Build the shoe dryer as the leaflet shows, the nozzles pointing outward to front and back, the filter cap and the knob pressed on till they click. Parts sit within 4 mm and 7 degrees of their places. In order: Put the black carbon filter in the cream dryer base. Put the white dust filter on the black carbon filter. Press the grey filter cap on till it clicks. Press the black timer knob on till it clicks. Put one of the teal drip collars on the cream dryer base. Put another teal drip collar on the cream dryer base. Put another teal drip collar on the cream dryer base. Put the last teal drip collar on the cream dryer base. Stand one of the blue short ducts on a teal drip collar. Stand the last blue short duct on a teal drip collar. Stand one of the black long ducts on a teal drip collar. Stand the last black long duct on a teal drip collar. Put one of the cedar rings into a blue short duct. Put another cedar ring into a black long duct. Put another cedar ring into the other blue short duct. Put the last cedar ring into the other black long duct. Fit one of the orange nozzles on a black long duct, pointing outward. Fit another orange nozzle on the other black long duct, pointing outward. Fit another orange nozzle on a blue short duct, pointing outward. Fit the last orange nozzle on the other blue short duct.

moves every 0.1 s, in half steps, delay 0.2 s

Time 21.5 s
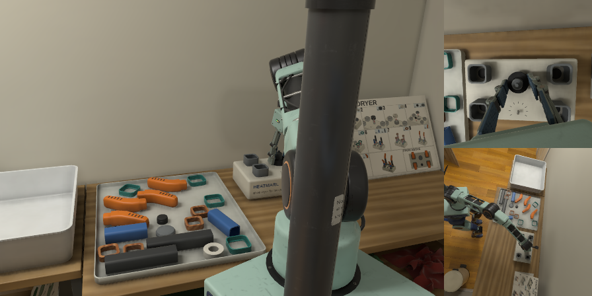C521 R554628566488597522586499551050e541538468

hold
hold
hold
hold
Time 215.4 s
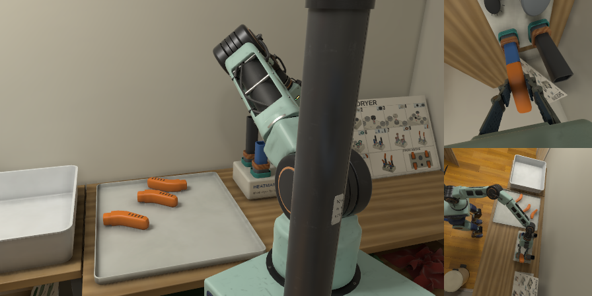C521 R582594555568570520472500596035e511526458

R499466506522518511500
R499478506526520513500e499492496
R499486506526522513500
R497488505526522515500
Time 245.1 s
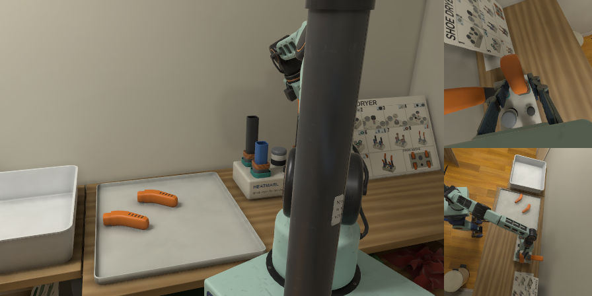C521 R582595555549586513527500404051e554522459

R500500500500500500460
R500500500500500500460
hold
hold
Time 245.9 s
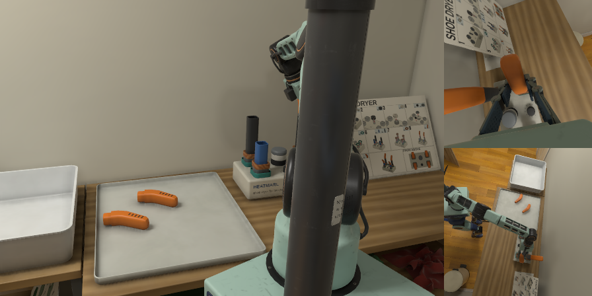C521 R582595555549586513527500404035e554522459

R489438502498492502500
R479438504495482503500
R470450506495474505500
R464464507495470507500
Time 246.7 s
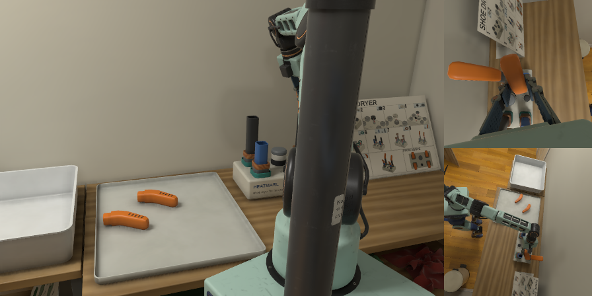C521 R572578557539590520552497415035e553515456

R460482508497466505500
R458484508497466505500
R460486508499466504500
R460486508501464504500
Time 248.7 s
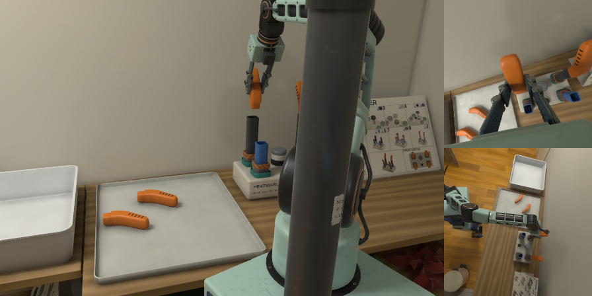C521 R530568566488587547597500525035e566512450

R500512500
hold
hold
R500500500
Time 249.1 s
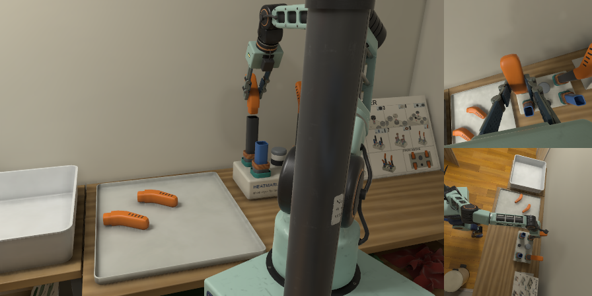C521 R529572566487587547596500527035e567513450

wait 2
R500506498
R498512498500498498500
R498514498
R500512498
R502512500
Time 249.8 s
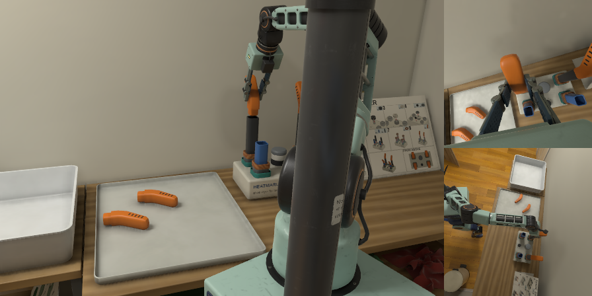C521 R529573566487587547596500527035e567513450

R500514500
R500518500
R500520500
R500522500
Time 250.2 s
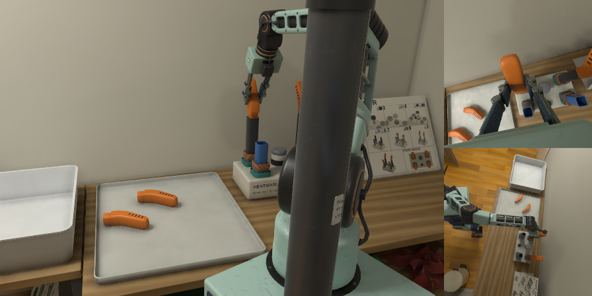C521 R529576566487587547596499528035e568514450

R500520500
R500512500
hold
hold
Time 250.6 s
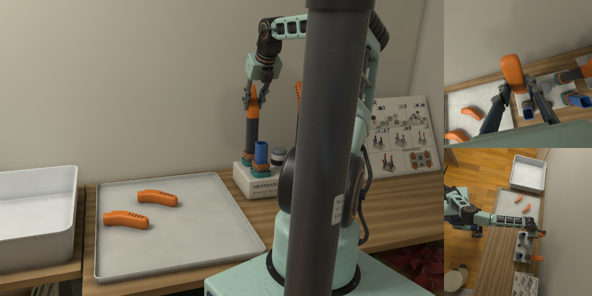C521 R529581566487587548596499528035e569515451

R500506500500500500519
hold
hold
hold
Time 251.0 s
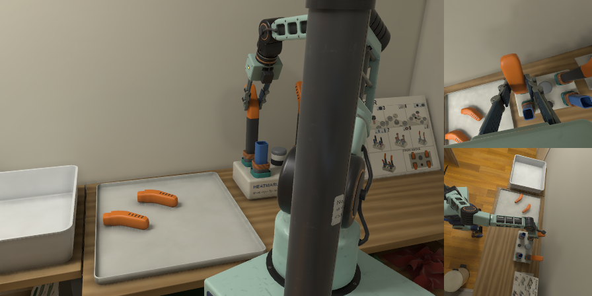C521 R529581566487587548596500527040e569515451

hold
hold
R502478488
R503456472
R497438453500496500500e521468465
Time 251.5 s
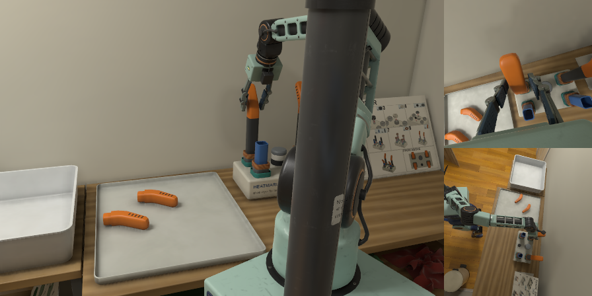C521 R529581566487587548596500528054e569515451

R483440442498490500500
R458470437498482500500e525480468
R432504433498474502500e528498483
R421538446498472502500e518512500
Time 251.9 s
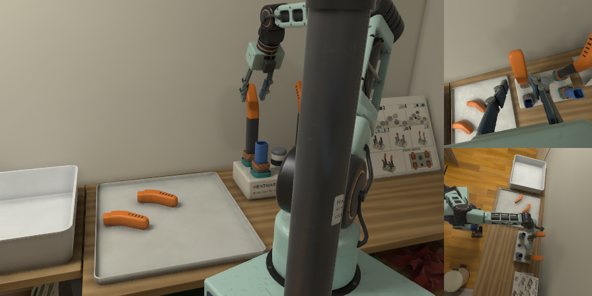C521 R528570557485587547595499531054e573508443

R419556457498472502495
R417568465500474502500
R419568468499474504500
R421570468499474504500
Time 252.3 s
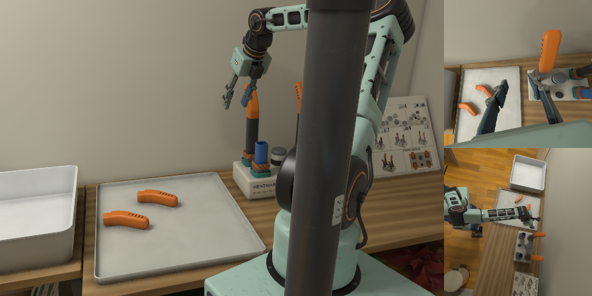C521 R512576545476587543587500549052e577509442

R422570470502476502500
R420570470504476503500
R421570468503474505500
R423568468503476505500
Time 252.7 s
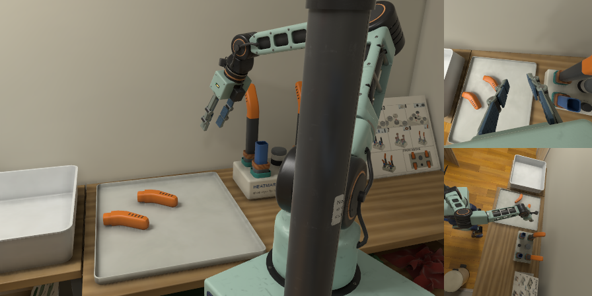C521 R494591538467587538577501564049e575515448

R423570468504476503500e484550538
R423572468504476503500e486562540
R426572471503476505500e486570538
R428576471505478505500e485574536
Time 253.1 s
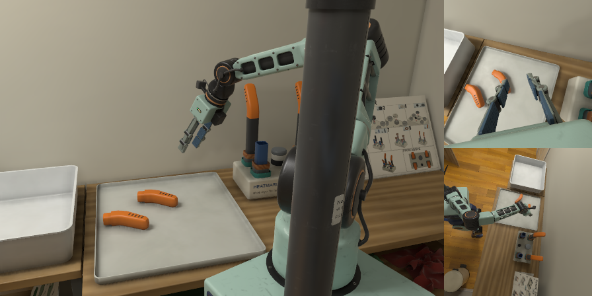C521 R477607531459585533563501578049e572524455

R438574475505482505500e487580532
R454566483504486503500e489568524
R473558491502492502500
R489542496
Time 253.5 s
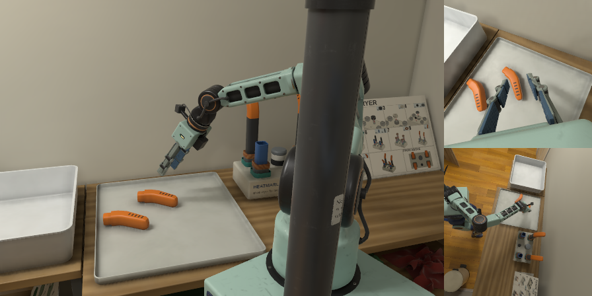C521 R461623525451583528549500587049e568541463

R498526498
R502514500500500500500
hold
hold
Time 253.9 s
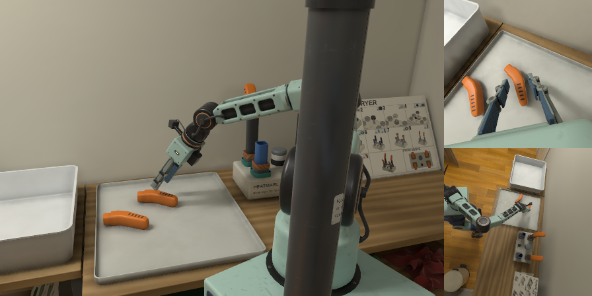C521 R457633524449582526546500589049e566548466

hold
hold
R500518498
R499536496500500498500
R499546496
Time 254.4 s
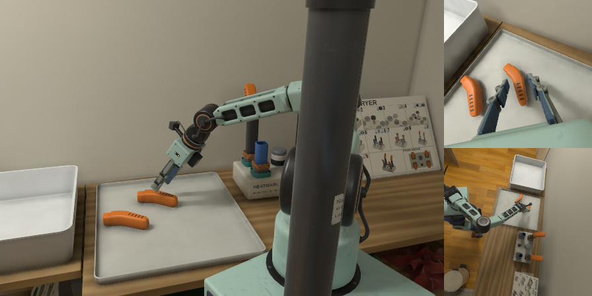C521 R458634524449582526546500589049e566548466

R498546498
R500536500
R500524500
R500512498
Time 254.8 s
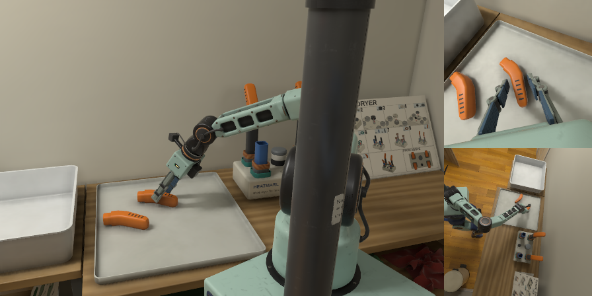C521 R457643523450582526546500589049e565551467

hold
hold
R502500500500500500460
R500500500500500500460
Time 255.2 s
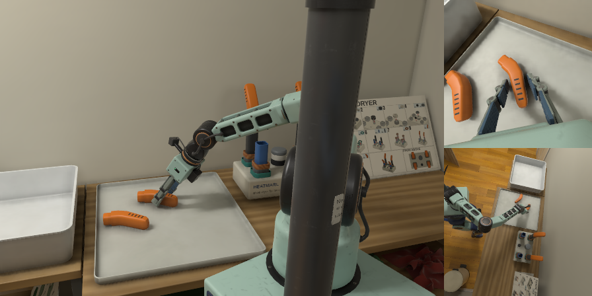C521 R457646523450582526546500589049e564553467

R500500500500500500460
R500500500500500500460
hold
hold
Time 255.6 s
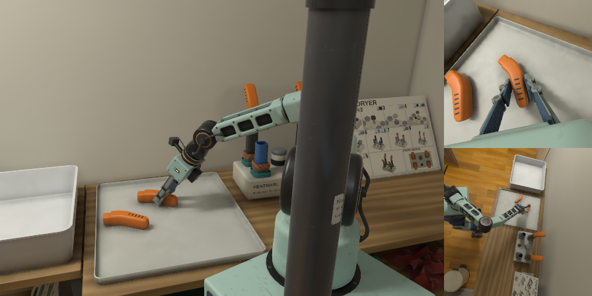C521 R458646523450582526546500589032e564553467

hold
hold
R505482507504500499500
R513462515509500496500
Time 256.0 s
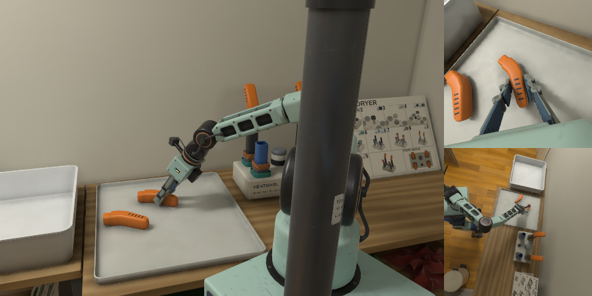C521 R458646523450582527546500589031e564553467

R527452526518498491500
R539454538527494489500e517456485
R547454542531492488500e520460483
R549452542533492486500e520458482
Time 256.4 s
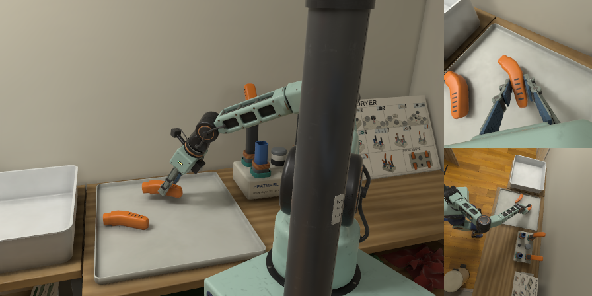C521 R462638527453581534545488589031e565546466

R548452538531492486500e514452480
R546452534531490486500e505438476
R547450530531486486500e498428471
R545452521529486485500e498432469
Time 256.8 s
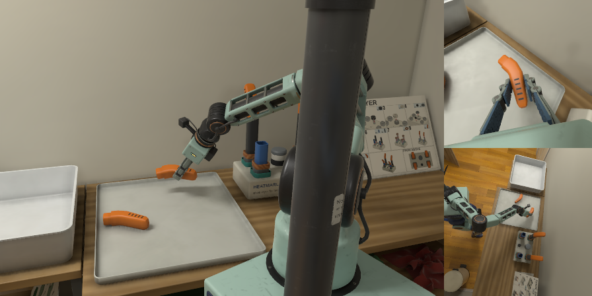C521 R473628536458576550536463586031e569537462

R544454515528484483500e500438467
R543454511526482483500e502444468
R542456504524482482500e505446464
R545460499522480480500e511452464
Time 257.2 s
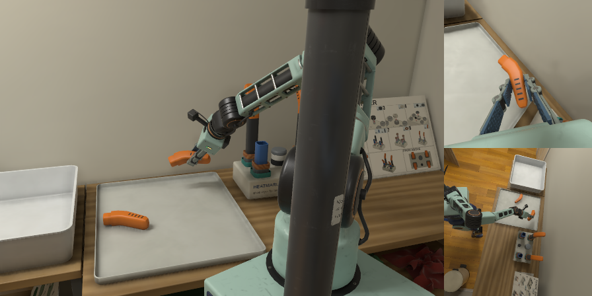C521 R483617540460568561521441578031e570522455

R543466488520478480500e510454461
R544470482516476479500e509454457
R546476472513476478500e505452454
R549482467509476475500
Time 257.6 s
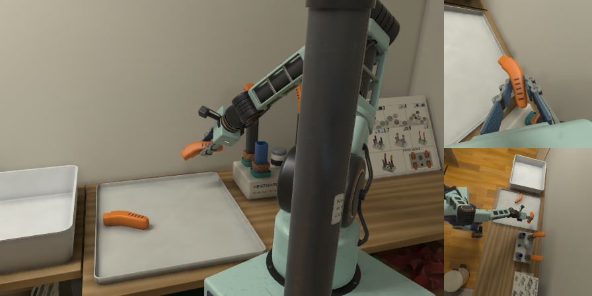C521 R492609539459564565499428569031e571512447

R554490462503476472500
R557498458500478471500
R564504456496480471500
R568508454492482470500
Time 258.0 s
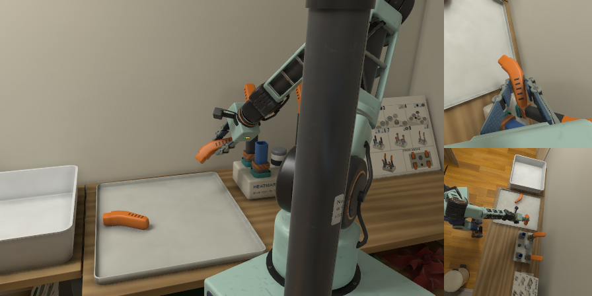C521 R504605531460568561472427563031e571501437

R574508456488486467500
R578510458487490465500
R582506465487496465500
R587502472487500465500
